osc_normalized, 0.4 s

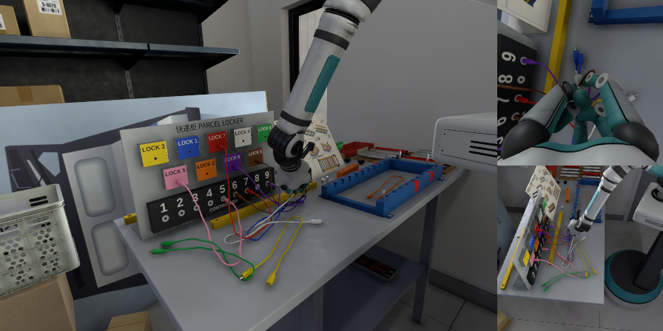R 519 318 83, 55 -35 -76, -70 30 -65, 24, tips 0 16 121, 12 0 146, -15 -20 76, 12 -15 98, -12 0 146. Base. Camera -194 640 386, 94 -23 -27, -25 -97 -7

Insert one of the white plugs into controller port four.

[-0.008, 0.038, 0.234, 0.062, 0.230, 0.649, 0.61, 0.000, 0.000, 0.000, 0.000, 0.000, 0.000, 0.000, 0.000, 0.000, 0.000, 0.000, 0.000, 0.000, 0.000, 0.000, 0.000, 0.000, 0.000]
